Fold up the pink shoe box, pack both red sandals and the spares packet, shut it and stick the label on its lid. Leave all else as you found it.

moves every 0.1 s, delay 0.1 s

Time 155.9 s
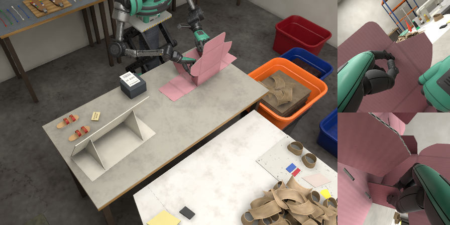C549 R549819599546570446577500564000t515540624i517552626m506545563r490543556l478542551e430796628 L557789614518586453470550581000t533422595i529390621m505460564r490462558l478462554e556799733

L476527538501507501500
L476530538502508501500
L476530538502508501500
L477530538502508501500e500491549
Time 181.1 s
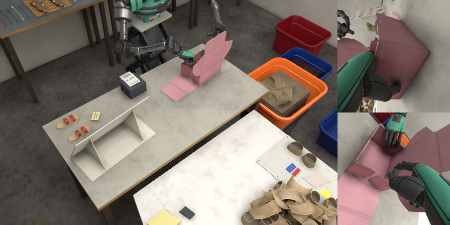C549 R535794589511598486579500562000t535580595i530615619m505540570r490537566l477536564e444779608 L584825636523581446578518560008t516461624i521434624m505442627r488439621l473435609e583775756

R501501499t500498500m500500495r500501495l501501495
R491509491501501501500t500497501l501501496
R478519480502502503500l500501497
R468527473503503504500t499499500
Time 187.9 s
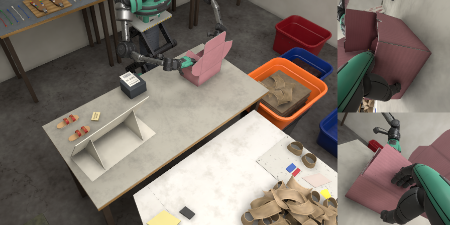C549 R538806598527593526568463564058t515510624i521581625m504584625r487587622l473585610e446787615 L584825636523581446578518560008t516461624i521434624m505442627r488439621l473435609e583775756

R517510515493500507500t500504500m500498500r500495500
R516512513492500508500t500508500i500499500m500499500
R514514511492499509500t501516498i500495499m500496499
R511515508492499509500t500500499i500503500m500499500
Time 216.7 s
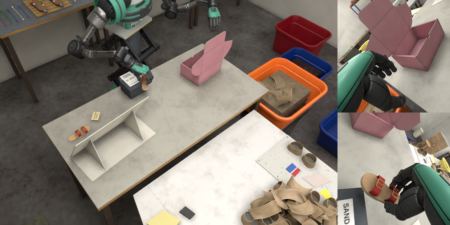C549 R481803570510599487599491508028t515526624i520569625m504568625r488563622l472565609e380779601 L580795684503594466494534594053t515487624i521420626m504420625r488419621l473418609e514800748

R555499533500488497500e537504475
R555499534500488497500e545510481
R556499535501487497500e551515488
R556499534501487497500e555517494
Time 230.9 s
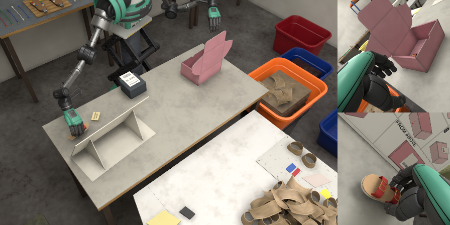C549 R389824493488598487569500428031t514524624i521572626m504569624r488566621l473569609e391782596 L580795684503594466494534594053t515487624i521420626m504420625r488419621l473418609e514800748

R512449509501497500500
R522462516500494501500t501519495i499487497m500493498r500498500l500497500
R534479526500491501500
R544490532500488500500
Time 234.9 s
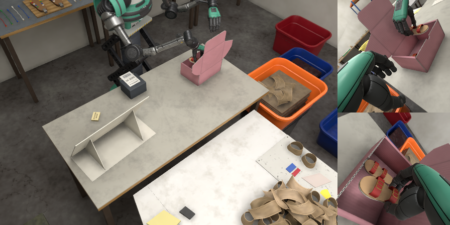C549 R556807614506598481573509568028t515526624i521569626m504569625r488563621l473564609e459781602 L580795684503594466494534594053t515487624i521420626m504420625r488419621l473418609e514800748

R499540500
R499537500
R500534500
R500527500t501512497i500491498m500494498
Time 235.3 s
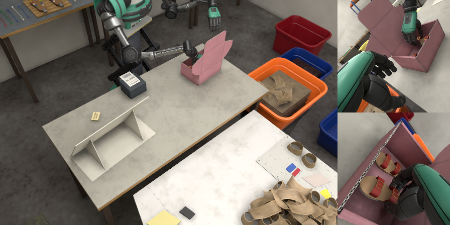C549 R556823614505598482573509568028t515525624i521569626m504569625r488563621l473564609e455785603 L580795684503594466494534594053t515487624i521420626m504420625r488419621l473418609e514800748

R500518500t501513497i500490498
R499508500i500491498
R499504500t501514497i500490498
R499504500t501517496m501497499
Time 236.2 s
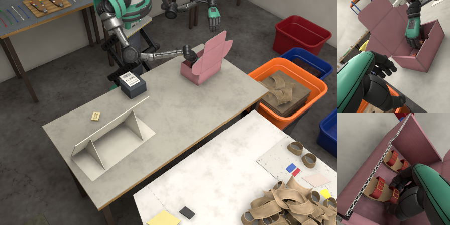C549 R556829614507598482573508568028t514524624i521569626m504566625r488563621l473564609e454786605 L580795684503594466494534594053t515487624i521420626m504420625r488419621l473418609e514800748

Rt500499500i500502500m500502500r500503500l500503500
Rt500499500i500503500m500503500r500503500l500503500
Rt501496499i500507500m500508500r500507500l500507500
Rt501494500i500509501m500512501r500511500l500512500
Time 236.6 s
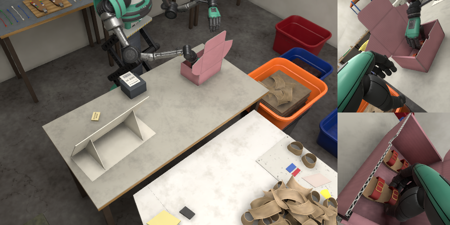C549 R556829614507598482573508568032t514521624i521570625m504567624r488566621l473567609e454786605 L580795684503594466494534594053t515487624i521420626m504420625r488419621l473418609e514800748

Rt501494500i500509500m500513501r500510500
Rt500498500i500503500m500513502
Rt500501500i500499500m500508502
Ri500498500m500499501
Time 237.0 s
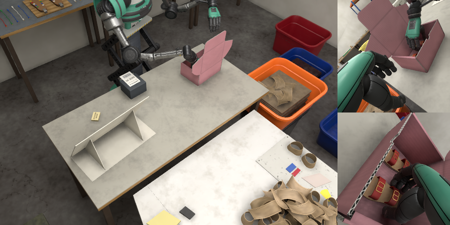C549 R556830614506598482573508568049t515515624i521579625m504581625r488577621l473579609e454787605 L580795684503594466494534594053t515487624i521420626m504420625r488419621l473418609e514800748

Ri500498500m500496500
Ri500498500
Ri500498500
R500499500t500497500i500501500m500502500r500503500l500503500
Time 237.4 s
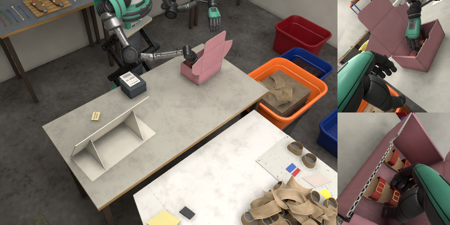C549 R556830614506598482573508568046t515517624i521577625m504578625r488577621l473579609e454787605 L580795684503594466494534594053t515487624i521420626m504420625r488419621l473418609e514800748

R500485500t500491500i500508500m500508500r500509500l500509500
R500467500t500486500i500516500m500513500r500514500l500510500
R501448499t500485500i500516500m500515500r500515500l500511498
R499441498500501500500
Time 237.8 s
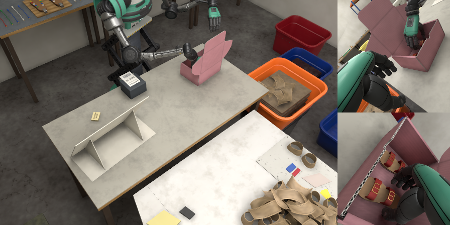C549 R556821614506598482573508568066t515507624i521588626m504587625r488588622l473589609e456784602 L581795684503594466494534594053t515487624i521420626m504420625r488419621l473418609e514800748

R488449491500506500500l500506498
R475464481500513500500
R461483470500520500500
R452494463499525499500
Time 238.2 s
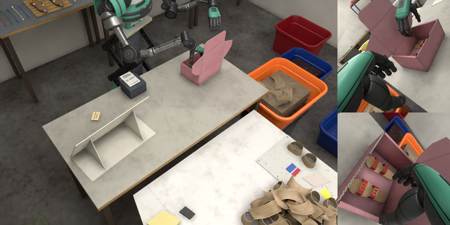C549 R549802609504598481581508558081t515499624i521595625m504595625r488595622l473596607e449783596 L581795684503594466494534594053t515487624i521420626m504420625r488419621l473418609e514800748

R448500460499527499500
R447500459499527499500
R447501459499527500500
R447501459499528500500
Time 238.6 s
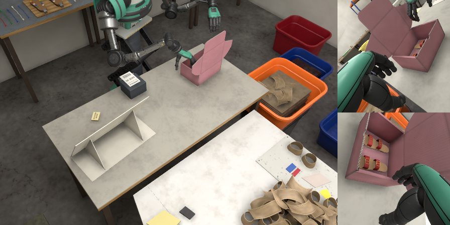C549 R530802595500598480596506529081t515499624i521595625m504595625r488595621l473596606e432786592 L580795684503594466494534594053t515487624i521420626m504420625r488419621l473418609e514800748

R447501459500528500500
R447501459500528499500e451496502
R447501459499527500500
R446501461499527500500
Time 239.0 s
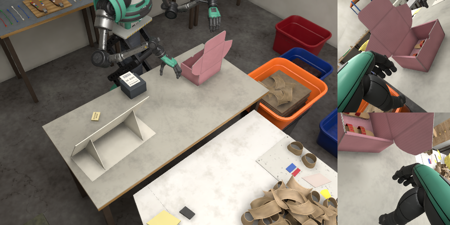C549 R508802578493598481599505490081t515499624i521595625m504595625r488595621l473596606e410785591 L580795684503594466494534594053t515487624i521420626m504420625r488419621l473418609e514800748

R445501462499527500500
R443502464499527500500
R442501466499526500500e464499521
R440501468499526500500
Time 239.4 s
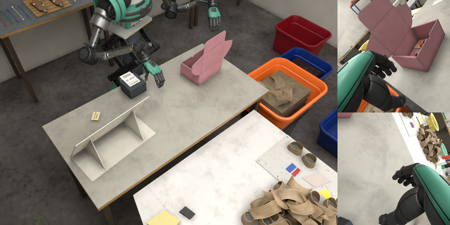C549 R483802561487598485586503449081t515499624i521595625m504595625r488595621l473596606e388781598 L580795684503594466494534594053t515487624i521420626m504420625r488419621l473418609e514800748

R439502469499526500500
R438502470499525500500
R438502471500525500500
R438502471500526500500
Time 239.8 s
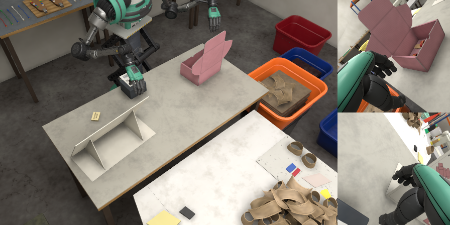C549 R461802550484598488566502425081t515499624i521595625m504595625r488595621l473596606e380783607 L580795684503594466494534594053t515487624i521420626m504420625r488419621l473418609e514800748

R438502470500526500500
R438502470499526500500
R437502471499525500500
R437502471500525500500
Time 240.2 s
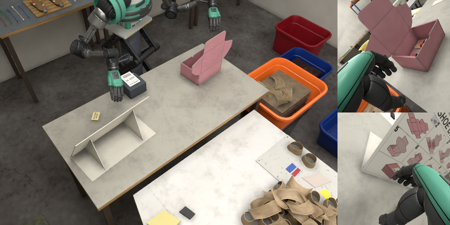C549 R436802538483598494535501406081t515499624i521595625m504595625r488595621l473596606e376786616 L580795684503594466494534594053t515487624i521420626m504420625r488419621l473418609e514800748

R438502471500526500500e498499502
R441502472499525500500e498497498
R459502482499516500500
R482502493500507500500
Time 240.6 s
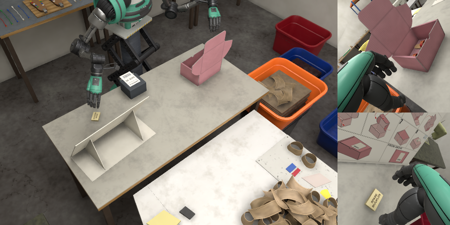C549 R409803526483599500497500400081t515499624i521595625m504595625r488595621l473596606e375786617 L580795684503594466494534594053t515487624i521420626m504420625r488419621l473418609e514800748

R496501499
hold
R500503500
R500517499
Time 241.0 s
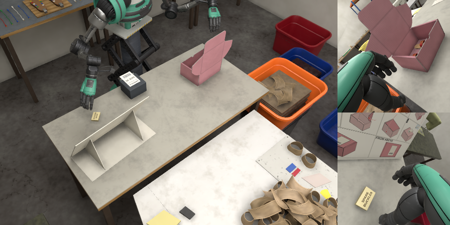C549 R407803525483599501494500400081t515499624i521595625m504595625r488595621l473596606e376786617 L581795684503594466494534594053t515487624i521420626m504420625r488419621l473418609e514800748

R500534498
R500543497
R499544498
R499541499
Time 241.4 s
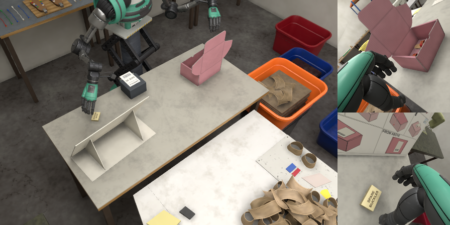C549 R407814524483599501494500400081t515499624i521595625m504595625r488595621l473596606e377788620 L580795684503594466494534594053t515487624i521420626m504420625r488419621l473418609e514800748

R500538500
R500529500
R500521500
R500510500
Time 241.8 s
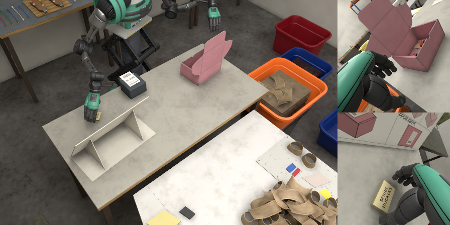C549 R407830524483599501494500400081t515499624i521595625m504595625r488595621l473596606e379791624 L580795684503594466494534594053t515487624i521420626m504420625r488419621l473418609e514800748

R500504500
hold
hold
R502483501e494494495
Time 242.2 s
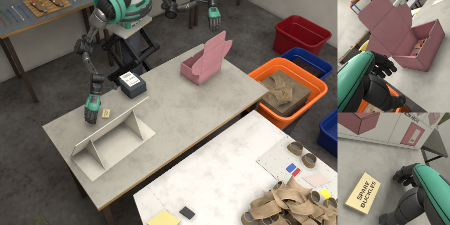C549 R407832524483599500494499400081t515499624i520595625m504595625r488595621l473596606e379791625 L580795684503594466494534594053t515487624i521420626m504420625r488419621l473418609e514800748

R507466503501499501500i501500500e493492491
R521466507501498501500
R533484512501497500500
R531506511500497500500
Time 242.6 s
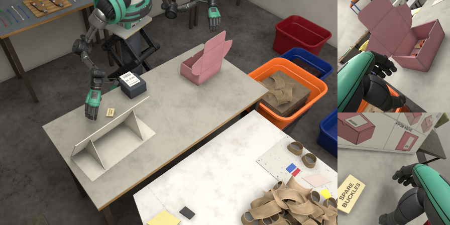C549 R413822526483598501496500400081t515499624i521595625m504595625r488595621l473596606e378790621 L580795684503594466494534594053t515487624i521420626m504420625r488419621l473418609e514800748

R520523507500498500500
R509528504
R503524501
R500514500
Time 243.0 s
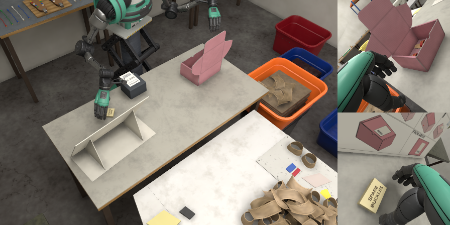C549 R420829529482598500498500400081t515499624i521595625m504595625r488595621l473596606e380792623 L581795684503594466494534594053t515487624i521420626m504420625r488419621l473418609e514800748

hold
hold
hold
R500485500
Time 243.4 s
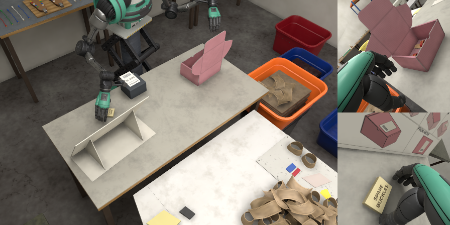C549 R421832529483599499498499400081t515499624i521595625m504595625r488595621l473596606e381793624 L580795684503594466494534594053t515487624i521420626m504420625r488419621l473418609e514800748

R502470501
R511470504500501500500
R519486508501502500500e505500491
R516507507501502500500e505502496
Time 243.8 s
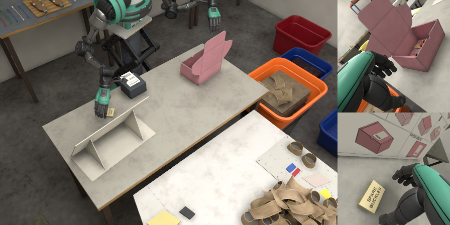C549 R422824529483599500498499400081t515499624i521595625m504595625r488595621l473596606e381792622 L580795684503594466494534594053t515487624i521420626m504420625r488419621l473418609e514800748

R508523503e504503503
R502527501e503504506
R500520500e502503504
R500510500e501502502
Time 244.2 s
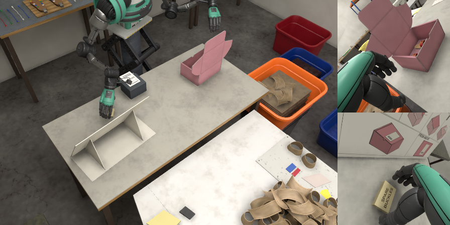C549 R427831531483599501496500400081t515499624i521595625m504595625r488595621l473596606e383793622 L580795684503594466494534594053t515487624i521420626m504420625r488419621l473418609e514800748

R500503500e500500501
hold
hold
Rt500503500i500497500m500497500r500497500
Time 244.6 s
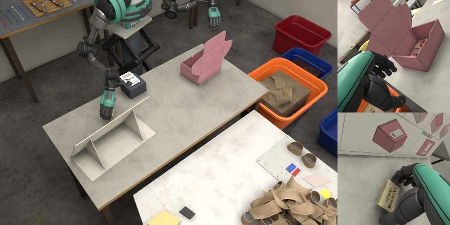C549 R427832531483599500496499400081t515499624i521594625m504595625r488595621l473596606e383793622 L580795684503594466494534594053t515487624i521420626m504420625r488419621l473418609e514800748

Rt500505500i500495500m500495500r500495500l500498501
Rt500505500m500495500r500495500
Rt500505500i501494500m500495500r500495500l500498501
Rt500505500i501493500m500495500r500495500l500496502
Rt500505500m500495500r500495500l500496502
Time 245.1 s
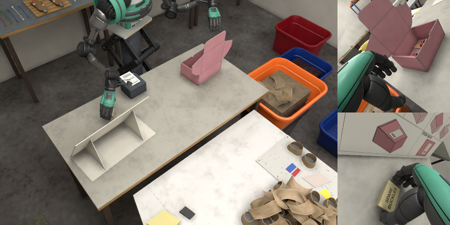C549 R427832531483599500496499400071t515504624i521592625m504589625r488589621l473594607e383793622 L580795684503594466494534594053t515487624i521420626m504420625r488419621l473418609e514800748

Rt500505500i500493501m500495500r500495500l500496501
Rt500505500i500493501m500495500r500495500l500496501
Rt500505500m500495500r500495500l500496500
Rt500505500m500495500r500495500
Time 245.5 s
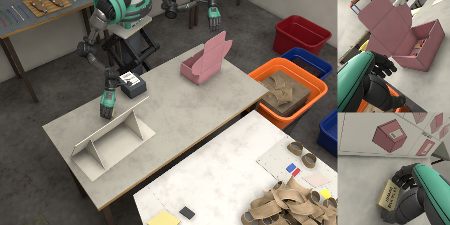C549 R427832531483599500496499400063t515509624i521590625m504583625r488583621l473587610e383793622 L580795684503594466494534594053t515487624i521420626m504420625r488419621l473418609e514800748

Rt500499500m501500500r500495500l499501499
Rt500499500m500501500r500495500l499503498
Rr500495500l499503498
Rt500501500i500499500m500499500r500502500l499502498
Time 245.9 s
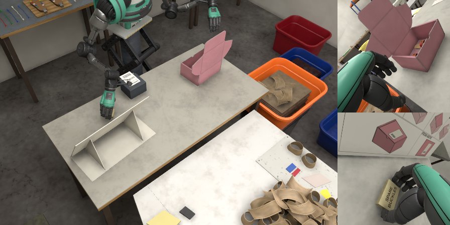C549 R427832531483599500496499400062t515509624i521589625m504583625r488577621l474582611e383793622 L580795684503594466494534594053t515487624i521420626m504420625r488419621l473418609e514800748

Rt500507500i500497500m500498500r500504500l499500498
Rt501512499i500494500m500496499
Rt501514499i500492500m500496499
R499503501t501512499m500495499
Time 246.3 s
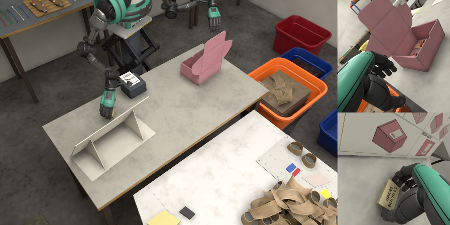C549 R427832531483599500496499400058t515513624i520588625m504583625r488579621l473582609e383793622 L580795684503594466494534594053t515487624i521420626m504420625r488419621l473418609e514800748

Rt500511499i500491500m500491499r500498500l500498500
Rm501489498l500497500
hold
R499500501m501490499
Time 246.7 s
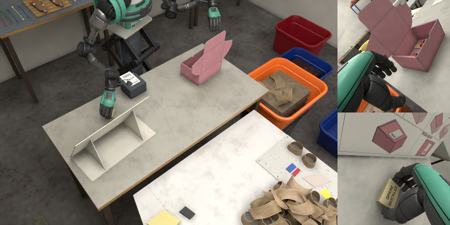C549 R427832531483599500496499400055t516514624i520585625m504584625r488578622l473580609e383793622 L580795684503594466494534594053t515487624i521420626m504420625r488419621l473418609e514800748

R499486501
R500468501
R502450501t499512499i500496500
R505443503
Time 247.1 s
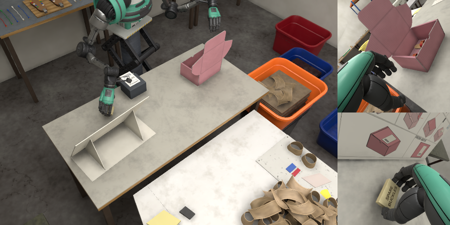C549 R427820531483599501496500400055t516513624i520583625m504582626r488578622l473580609e383792620 L580795684503594466494534594053t515487624i521420626m504420625r488419621l473418609e514800748

R515449509500497500500e502492480
R528462515500494500500
R542478523500491500500
R551488528500489500500
